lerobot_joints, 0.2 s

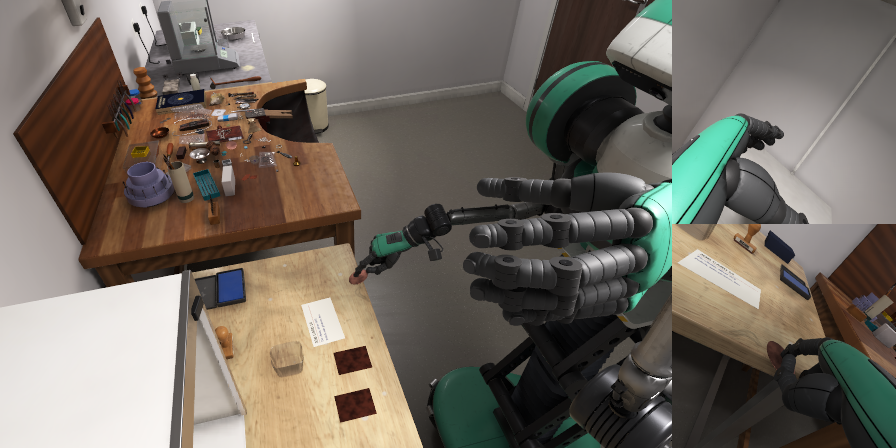R joints -22 5 4 118 -4 -46 15, 405 -270 -4, 24 -3 -97, 95 -19 24, 0, tips 33 78 94, 29 106 123, 5 40 64, -10 37 59, -22 38 55. L joints 57 16 5 126 11 -87 77, 497 267 660, 86 -50 -11, -50 -81 -31, 96, tips 15 12 123, 21 -106 124, 4 -106 125, -13 -107 122, -28 -104 102. Torso joints 391. Camera 645 467 854, -13 -74 -66, -97 22 -5
{"right_j1.pos": -22.1, "right_j2.pos": 5.1, "right_j3.pos": 3.9, "right_j4.pos": 118.4, "right_j5.pos": -4.3, "right_j6.pos": -46.0, "right_j7.pos": 14.5, "right_grip.pos": 0, "right_thumb_x.pos": 33.0, "right_thumb_y.pos": 78.0, "right_thumb_z.pos": 94.4, "right_index_x.pos": 28.6, "right_index_y.pos": 105.6, "right_index_z.pos": 123.1, "right_middle_x.pos": 5.4, "right_middle_y.pos": 39.8, "right_middle_z.pos": 63.7, "right_ring_x.pos": -10.1, "right_ring_y.pos": 37.5, "right_ring_z.pos": 58.8, "right_little_x.pos": -22.2, "right_little_y.pos": 37.5, "right_little_z.pos": 54.8, "left_j1.pos": 57.2, "left_j2.pos": 16.4, "left_j3.pos": 5.3, "left_j4.pos": 125.7, "left_j5.pos": 11.0, "left_j6.pos": -86.7, "left_j7.pos": 76.8, "left_grip.pos": 100, "left_thumb_x.pos": 15.1, "left_thumb_y.pos": 12.0, "left_thumb_z.pos": 123.1, "left_index_x.pos": 21.1, "left_index_y.pos": -105.7, "left_index_z.pos": 124.2, "left_middle_x.pos": 4.0, "left_middle_y.pos": -106.2, "left_middle_z.pos": 125.3, "left_ring_x.pos": -12.6, "left_ring_y.pos": -106.9, "left_ring_z.pos": 121.5, "left_little_x.pos": -28.1, "left_little_y.pos": -104.4, "left_little_z.pos": 102.2, "t1.pos": 391.4}

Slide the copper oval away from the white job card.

{"right_j1.pos": -21.4, "right_j2.pos": 5.4, "right_j3.pos": 3.8, "right_j4.pos": 117.5, "right_j5.pos": -4.1, "right_j6.pos": -47.7, "right_j7.pos": 14.3, "right_grip.pos": 0, "right_thumb_x.pos": 32.9, "right_thumb_y.pos": 78.3, "right_thumb_z.pos": 94.8, "right_index_x.pos": 26.8, "right_index_y.pos": 94.8, "right_index_z.pos": 125.9, "right_middle_x.pos": 5.4, "right_middle_y.pos": 39.8, "right_middle_z.pos": 63.6, "right_ring_x.pos": -10.1, "right_ring_y.pos": 37.5, "right_ring_z.pos": 58.7, "right_little_x.pos": -21.9, "right_little_y.pos": 37.6, "right_little_z.pos": 55.2, "left_j1.pos": 57.3, "left_j2.pos": 16.3, "left_j3.pos": 5.1, "left_j4.pos": 125.5, "left_j5.pos": 10.9, "left_j6.pos": -86.7, "left_j7.pos": 76.9, "left_grip.pos": 100, "left_thumb_x.pos": 15.0, "left_thumb_y.pos": 11.9, "left_thumb_z.pos": 123.1, "left_index_x.pos": 21.1, "left_index_y.pos": -105.6, "left_index_z.pos": 124.2, "left_middle_x.pos": 4.0, "left_middle_y.pos": -106.2, "left_middle_z.pos": 125.3, "left_ring_x.pos": -12.6, "left_ring_y.pos": -106.9, "left_ring_z.pos": 121.5, "left_little_x.pos": -28.1, "left_little_y.pos": -104.4, "left_little_z.pos": 102.2, "t1.pos": 390.9}
